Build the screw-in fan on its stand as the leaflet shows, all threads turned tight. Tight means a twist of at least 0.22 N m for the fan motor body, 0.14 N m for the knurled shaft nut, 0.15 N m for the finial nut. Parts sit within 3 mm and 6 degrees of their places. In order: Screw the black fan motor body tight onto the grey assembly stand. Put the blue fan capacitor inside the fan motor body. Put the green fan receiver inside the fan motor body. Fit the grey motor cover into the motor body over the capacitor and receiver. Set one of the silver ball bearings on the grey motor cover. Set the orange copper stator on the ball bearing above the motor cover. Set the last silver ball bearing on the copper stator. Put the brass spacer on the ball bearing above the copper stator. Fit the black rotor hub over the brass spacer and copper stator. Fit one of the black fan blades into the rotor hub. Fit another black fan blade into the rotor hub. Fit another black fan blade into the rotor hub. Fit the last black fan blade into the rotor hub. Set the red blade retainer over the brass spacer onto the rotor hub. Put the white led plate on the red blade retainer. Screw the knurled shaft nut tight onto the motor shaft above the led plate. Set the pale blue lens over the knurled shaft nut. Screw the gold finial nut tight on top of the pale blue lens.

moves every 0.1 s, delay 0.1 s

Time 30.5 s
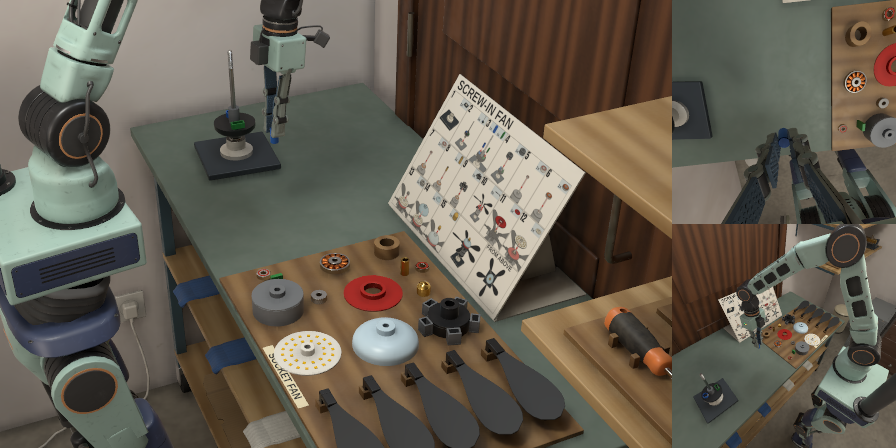C533 R465727688492599494558500419014e425607634

R478476554500471500500
R479477553501472501500
R478477554501472501500
R479477555500471500500
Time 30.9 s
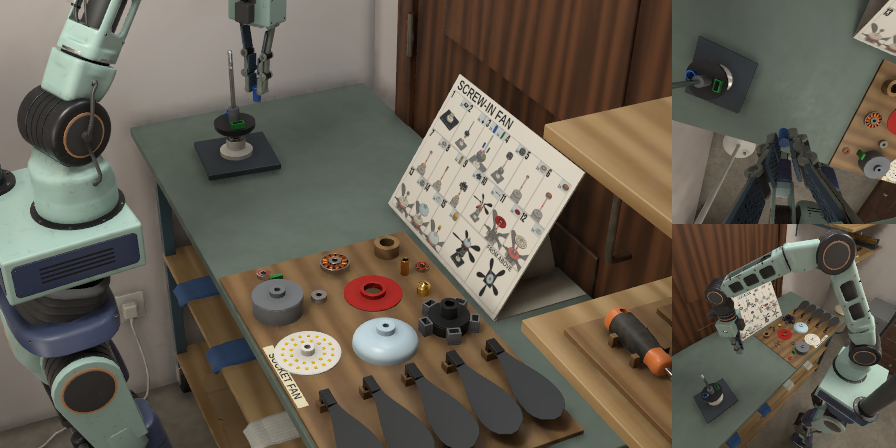C533 R455716712495599491587500451014e425611643

R479477555500471500500
R479477554501471500500
R478478554501471500500
R479483553501472500500
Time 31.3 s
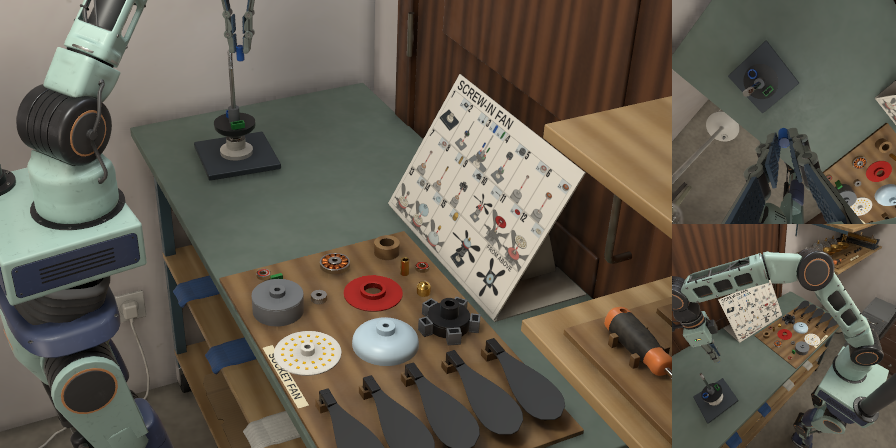C533 R446706736499599490600500494014e424620657

R480490551501474500500
R485507539501480500500
R490522526500486500500
R495528515501492500500
